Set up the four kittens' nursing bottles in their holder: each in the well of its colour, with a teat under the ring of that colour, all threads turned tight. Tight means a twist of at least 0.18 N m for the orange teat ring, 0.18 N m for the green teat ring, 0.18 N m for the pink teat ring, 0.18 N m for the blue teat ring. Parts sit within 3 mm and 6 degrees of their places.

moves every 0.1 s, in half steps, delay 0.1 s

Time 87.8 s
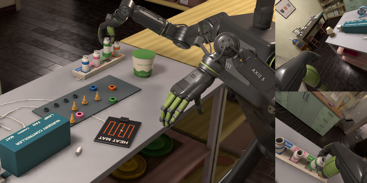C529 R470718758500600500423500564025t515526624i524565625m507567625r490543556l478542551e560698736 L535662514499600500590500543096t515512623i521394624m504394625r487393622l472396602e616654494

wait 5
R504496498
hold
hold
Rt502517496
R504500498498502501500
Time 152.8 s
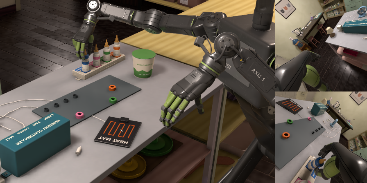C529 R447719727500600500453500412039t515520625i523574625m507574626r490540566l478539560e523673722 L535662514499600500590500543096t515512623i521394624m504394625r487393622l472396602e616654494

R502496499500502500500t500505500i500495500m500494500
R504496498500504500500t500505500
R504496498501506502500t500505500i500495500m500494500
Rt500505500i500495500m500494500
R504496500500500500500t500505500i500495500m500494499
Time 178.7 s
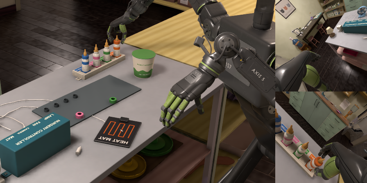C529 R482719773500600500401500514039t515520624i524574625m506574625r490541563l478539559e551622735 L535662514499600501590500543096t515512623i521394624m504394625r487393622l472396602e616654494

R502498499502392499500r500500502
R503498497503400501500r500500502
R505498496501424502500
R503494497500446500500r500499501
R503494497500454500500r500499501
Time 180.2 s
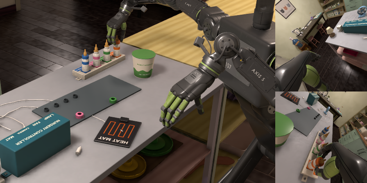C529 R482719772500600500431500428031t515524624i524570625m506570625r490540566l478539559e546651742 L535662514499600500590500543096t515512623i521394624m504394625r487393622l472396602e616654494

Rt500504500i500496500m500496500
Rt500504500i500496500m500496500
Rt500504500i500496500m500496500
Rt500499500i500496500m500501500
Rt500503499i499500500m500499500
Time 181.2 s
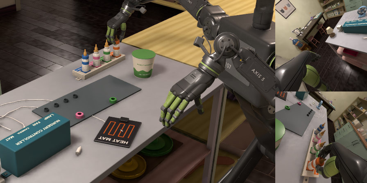C529 R482719773500600500412500452024t515528624i524567625m506568625r490540562l479539556e550640741 L535662514499600500590500543096t515512623i521394624m504394625r487393622l472396602e616654494

R503496501500574500500l501501498e512424482
R503498501500590500500r500500497l500501498
R504498500500594500500t502512497m500494498r500500497l500500498
R504496498500594500500t502514497i499494499m500493498l500500498
R502496499500594500500t502515496i499493498m500492497r500501498l500501498
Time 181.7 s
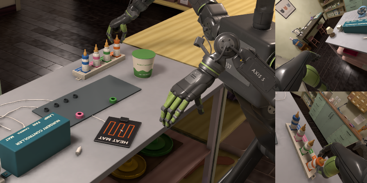C529 R482719773500600500406500534024t515528624i523567625m506567625r490540559l479540553e551621734 L535662514499600500590500543096t515512623i521394624m504394625r487393622l472396602e616654494

R502498499500590500500t502516496i499492498r500501498l500501498
R502498499500578500500
R499498498499566498500r499501499l500501499
R499498498499562498500
R501498497500558500500e390540374
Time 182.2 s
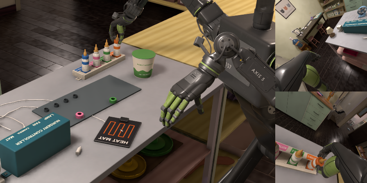C529 R482719773500600500449500586024t515528624i524566625m506567625r490541557l478542551e527617710 L534662514499600500590500543096t515512623i521394624m504394625r487393622l472396602e616654495

R503498497500556500500r500502499
R504498500498546501500
R502500499500524500500
R504498500500508500500
hold
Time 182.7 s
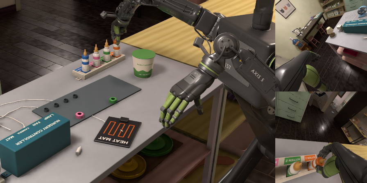C529 R482719773500600500473500596024t515528624i524566625m506567625r490543556l478542551e511630690 L534662513499600500590500543096t515512623i521394624m504394625r487393622l472396602e616654494

hold
hold
hold
R504496498500496500500t501511497i499495498m500494498
R504496500500492500500t500503500i500498500m500498500
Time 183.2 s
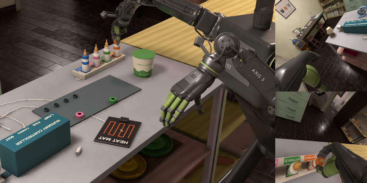C529 R482719773500600500471500596024t515528624i524566625m506567625r490543556l478542551e512629690 L534662513500600500590500543096t515512623i521394624m504394625r487393622l472396602e616654494

R505496502500490500500t500499500i500501500m500501500
R503496501500486500500t500497500i500503500m500504500
R503496501500472500500t500494500i500506500m500506500
R503494503501456502500t500493500i500507500m500507500r500499502l500500503
R505496502500448500500t500495500i500504500m500503500r500498506l501498505
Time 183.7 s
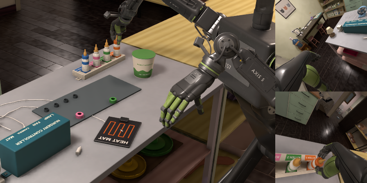C529 R482719773500600500451500587036t515522624i524572625m506573625r490543556l478542552e523619705 L534662513500600501590500543096t515512623i521394624m504394625r487393622l472396602e616654494

R506498499500444500500t500498500r500499504l500499503
R502498499503436501500r500497504l501498505
R501498497503428501500r500498504
R501498497500420500500
R501496497500408500500l500500502
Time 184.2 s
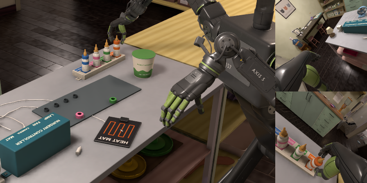C529 R482719773501600500406501533039t515520624i524574625m506574625r490539564l479539558e548619731 L535662514499600500590500543096t515512623i521394624m504394625r487393622l472396602e616654495

R501496497501398502500r500501502l500500501
R501496497501392502500
R503498497501400502500
R505498496500424500500
R505496496500448500500
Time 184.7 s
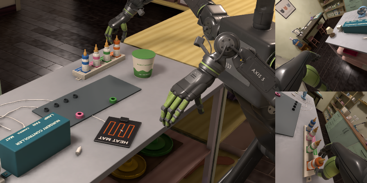C529 R482719773500600500413500450039t515520624i524574625m506574625r490540566l479539559e550637741 L535662514499600500590500543096t515512623i521394624m504394625r487393622l472396602e616654494

R503494497500458500500
R502494495500458500500
R504498498500462500500
R507500501500478500500
hold
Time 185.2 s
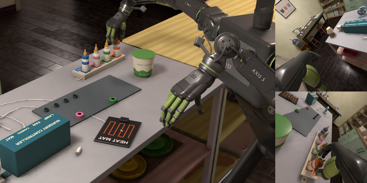C529 R482720773500600500432500427039t515520624i524574625m506574625r490540566l479539559e546652742 L534662514500600500590500543096t515512623i521394624m504394625r487393622l472396602e616654494

hold
hold
hold
R501496497t500502500
R499496498t500505500i500496500m500496500
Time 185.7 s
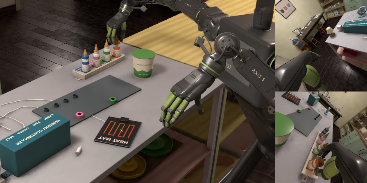C529 R482719773500600500432500427038t515520624i524574625m506574625r490540566l479539559e546652742 L535662514499600500590500543096t515512623i521394624m504394625r487393622l472396602e616654494

R499498498t500505500
R499498498t500505500m500496500
Rt500505500i500496500m500496500
Rt500504500m500496500
Rt500505500i500496500m500496500
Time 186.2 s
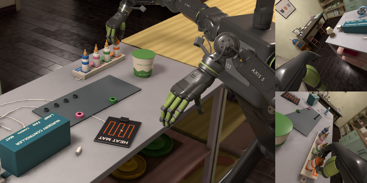C529 R481719773500600500431500427027t515526625i524568625m506568625r490540566l479539559e546654741 L535662514499600500590500543096t515512623i521394624m504394625r487393622l472396602e616654494

Rt500501499i500501500m500501500
R503496497500502500500t501508498i499498499m500498499
R500496496500514500500t501514496i499495499m500495498r500500497l500500497
R501496497500528500500t501517495i499491498m500492497l501500497
R507496501500534500500r500500497
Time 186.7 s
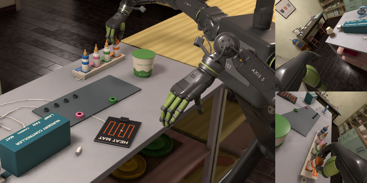C529 R481719772501600500424500435024t515529624i524568625m506568625r490540563l479539557e547647741 L535662514499600500590500543096t515512623i521394624m504394625r487393622l472396602e616654494

R507496501501536502500i499491498m500492497r500500497l501501498
R504496500501536502500t503515496l501501498
R504496500500550500500r500500497l500500498e510442489
R503498501498574501500r500500497l500500498
R505498502498590501500
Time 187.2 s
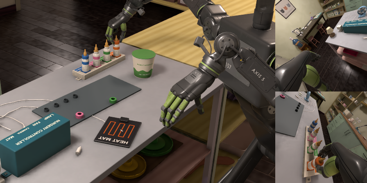C529 R481719773500600499401500485024t515528624i524568625m507567624r490540559l479540554e551631739 L535662514499600500590500543096t515512623i521394624m504394625r487393622l472396602e616654494

R504496500500594500500r500501498l500501498
R503496501499594498500
R500498500499594498500
R499498498500586500500r499501499l500501499
R501498497502574499500
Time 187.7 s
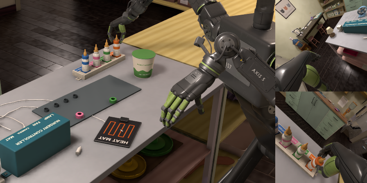C529 R482719773500600499419500559024t515528624i524568625m507567624r490541558l478541552e543617726 L535662514499600500590500543096t515512623i521394624m504394625r487393622l472396602e616654494

R502498499500566500500
R501498497500560500500m499493498r500501499l500500499
R503498497500556500500e389546372
R503498497498554501500e398574372
R504500500498546501500
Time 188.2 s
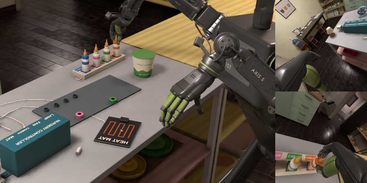C529 R482719773499600500464500593024t515528624i524568625m506567625r490542556l478542551e515624696 L534662513500600500590500543096t515512623i521394624m504394625r487393622l472396602e616654494

R505502502498524501500
hold
hold
hold
hold
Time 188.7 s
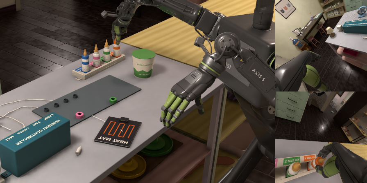C529 R482719773499600499474500597024t515528624i524568625m506567624r490542556l478542551e511630690 L535662514499600500590500543096t515512623i521394624m504394625r487393622l472396602e616654494

hold
R501496497502498499500t501508498i499496499m500497499
R501496497501494497500t501500500i500499500m500499500
R502496499499492498500t500498500i500502500m500502500
R503496501500488500500t500496500i500504500m500504500
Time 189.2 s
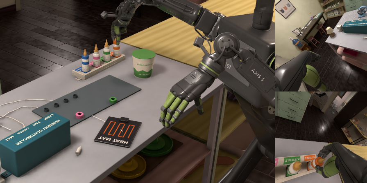C529 R482719773500600500471500596027t516526624i524568625m506567625r490542556l478542551e512629691 L535662514500600500590500543096t515512623i521394624m504394625r487393622l472396602e616654494

R503496501501472502500t500494500i500506500m500507500r500499502l500499501
R505494502500456500500r500497503l501497503
R505496502500448500500t500496500i500502500m500503500r500499506l501498505
R505498502500446500500
R503498501500440500500m500500501r500499503
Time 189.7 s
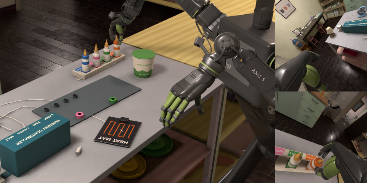C529 R482719773500600500436501577038t515520624i524574625m506574625r490540562l479539555e532616716 L535662514499600500590500543096t515512623i521394624m504394625r487393622l472396602e616654494

R500496500503430501500r500500502l500500502
R501498497501424502500r500500502
R501498497501412502500r500501503l500500502
R502496499501398502500r500500502e533552549
R501496497503392501500r500500502l501500502
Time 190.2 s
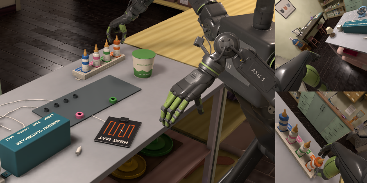C529 R482719773500600500400500499039t515520624i524574625m506574626r490540565l478539558e550624735 L535662514499600500590500543096t515512623i521394624m504394625r487393622l472396602e616654494

R500496496503396501500
R502496495500420500500
R505496496500446500500
R505494496500458500500
R505496496500460500500
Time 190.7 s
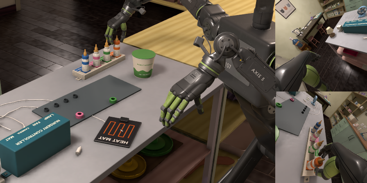C529 R481719773500600500420500440039t515520624i524574625m506574626r490540566l479539559e547641740 L535662514499600500590500543096t515512623i521394624m504394625r487393622l472396602e616654494

R503496497500460500500
R504498498500472500500e497564508
hold
R504496498
hold
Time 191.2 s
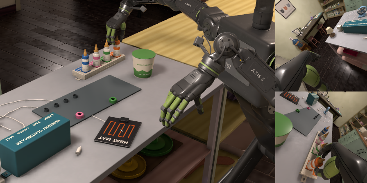C529 R482719773500600500431500428039t515520624i524574625m506574626r490540566l479539559e546652742 L535662514499600500590500543096t515512623i521394624m504394625r487393622l472396602e616654494

Rt500501500i500499500m500498500
Rt500505500i500495500m500494500
R503498497
R505498496t500505500i500495500m500494500
Rt500504500i500495500m500494500
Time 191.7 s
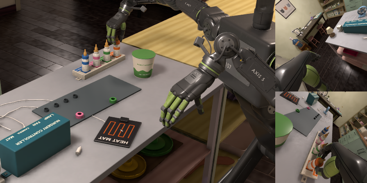C529 R482719772500600500430500428029t515524624i524569625m506568626r490540566l479539559e546651742 L535662514499600500590500543096t515512623i521394624m504394625r487393622l472396602e616654494

Rt500504500i500495500m500494499
Rt500499500i500495500m500499499
Ri500497500
Rt500508498i499498499m500496498r500500499
R501496497500512500500t501516497i499496499m500492498r500500497l500500498
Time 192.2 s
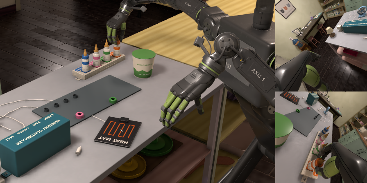C529 R482719772500600500430500428026t515524625i524564626m506566625r490540566l479539559e547650742 L535662514499600500590500543096t515512623i521394624m504394625r487393622l472396602e616654494

R499496498500530500500t501513498i499498499m500494499e502446495
R503496501498544501500t501513497i499496499m500493498r500500497l501500497
R505498502500548500500i499494498m500492497r500500497
R503496501500554500500r500500497l501501498
R501496502500574500500r500500497l500500498
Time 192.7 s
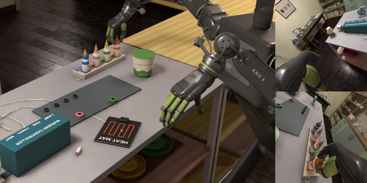C529 R482719772500600500408500460024t515526624i524565625m506565625r490540562l479539556e549635740 L535662513499600500590500543096t515512623i521394624m504394625r487393622l472396602e616654494

R503498503498594501500i499495499r500500497l500500498
R504498500498604501500t501514497l500500498
R504498498500600500500t501515496i499494498m500491497r500501497l500501498
R504498498502570499500t502517496i499493498l500501498
R502498499502540499500t502518495m500490496
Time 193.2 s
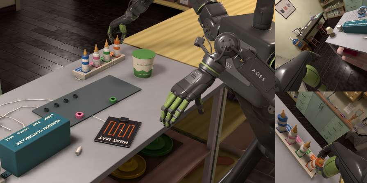C529 R482719773500600500411500545024t515526624i524565625m506565625r490541557l479540552e548619731 L535662513499600500590500543096t515512623i521394624m504394625r487393622l472396602e616654494

R502498499500528500500r499501499l500501499
R504498498500526500500l500501499
R504498498500524500500
R502496499500524500500r500501499
R502496499500526500500
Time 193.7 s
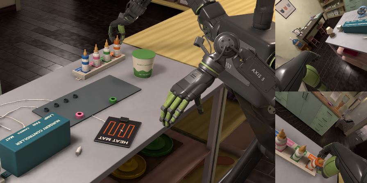C529 R482719773500600500424500565023t516526624i524565625m507565625r490542556l478541551e541616724 L535662514499600500590500543096t515512623i521394624m504394625r487393622l472396602e616654494

R502498499500530500500
R504498498500542500500
R503496497498552501500
R500496496498556501500e388546370
R500498496500550500500e404566381
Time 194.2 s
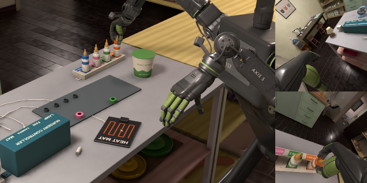C529 R482719773500600500459500591024t516526624i524565625m507565625r490542556l478541551e521620702 L534662514499600500590500543096t515512623i521394624m504394625r487393622l472396602e616654494

R503500497499538498500
R506500499500524500500
hold
hold
hold
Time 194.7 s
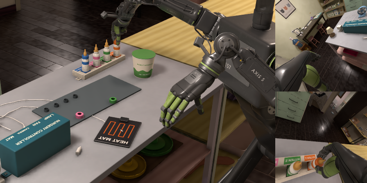C529 R482719773500600501473499596024t515526624i524565625m507565625r490542556l478541551e512629690 L535662514499600500590500543096t515512623i521394624m504394625r487393622l472396602e616654494

hold
R502498499499498498500t501509498i499496499m499495498
R502496499500494500500t500499500i500499500m500499500
R503496501500490500500t500498500i500502500m500502500
R503496501498486501500t500496500i500505500m501504500
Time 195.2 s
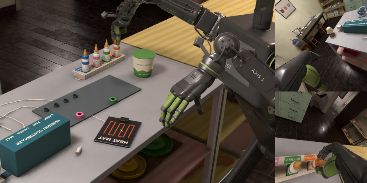C529 R482719773500600500467500594027t515524625i524566625m506567625r490542556l478541551e513627692 L535662514499600500590500543096t515512623i521394624m504394625r487393622l472396602e616654494

R503496503500472500500t500494500i500508500m500508500r500499502l500499501
R505496502500456500500t500495500i500507500m500507500r500497503l501497503
R505496502500448500500t500498500r500499506l501498505
R505498502501444502500m500501500r500499504l500499503
R503498501501436502500t500501500r500500503l500500502
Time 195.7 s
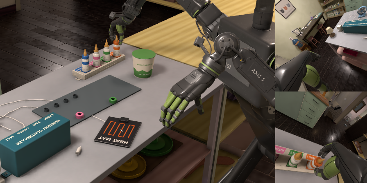C529 R482719773500600500429500571039t515519625i524574625m507574625r490540561l478539555e534615718 L535662514499600501590500543096t515512623i521394624m504394625r487393622l472396602e616654494

R501498497501428502500r500500502l500501503
R499496498503420501500r500500502
R501496497502410499500i499500500r500500502
R501496497502402499500r500500502l500500501
R503496497501402502500r500500502
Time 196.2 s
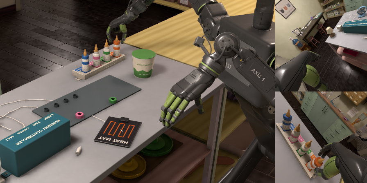C529 R481719773500600500400500496039t515520625i523574625m507574625r490540564l478540558e552625737 L535662514499600500590500543096t515512623i521394624m504394625r487393622l472396602e616654494

R505496498501428502500l500499501
R505496498500466500500r500500501
hold
Rl501500501
hold
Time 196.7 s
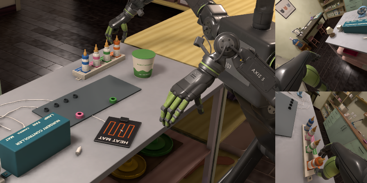C529 R482719772500600500404500472039t515520625i523574625m507574625r490540566l479539560e552632740 L535662513499600500590500543096t515512623i521394624m504394625r487393622l472396602e616654494

hold
R500498500
R500498500
hold
R502496499
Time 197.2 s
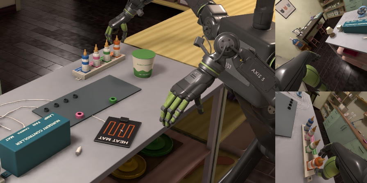C529 R482719773500600500404500472039t515520625i523574625m507574625r490540566l479539560e552632740 L535662514499600500590500543096t515512623i521394624m504394625r487393622l472396602e616654494

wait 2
R501498497t500506500i500496500m500495500
R500498496
R502498495i500496500m500495500
R503496497t500505500i500496500m500495500
Rt500504500i500496500m500495500
Rt500500499i500496500m500499500
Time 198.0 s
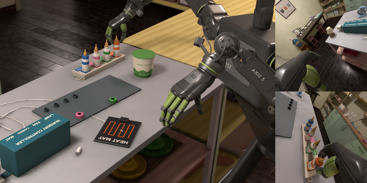C529 R481719772500600500404500472027t515526625i523568625m507567626r490540566l479539560e552632740 L535662514499600500590500543096t515512623i521394624m504394625r487393622l472396602e616654494

Rt500504499i500499500m500498499
Rt501511497i500497499m499496498r500501498l500500498
Rt501518495i499494498m499493497r500500497
Rt501519495i499492498m499492497l501500497
R503496501500502500500t501517495r500500497
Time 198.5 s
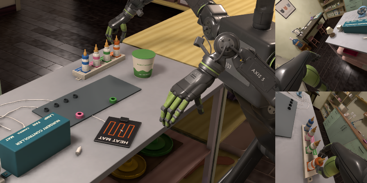C529 R481719772500600500404500472024t515528624i524568625m506567625r490540564l479539558e552632740 L535662514499600500590500543096t515512623i521394624m504394625r487393622l472396602e616654494

R503496503500504500500m500492497r500500497l501501497
R503496503500516500500t502516496r500500497
R503498501500530500500r500500497l500500498
R504498498500538500500r500500497l500500498
R504496498500538500500
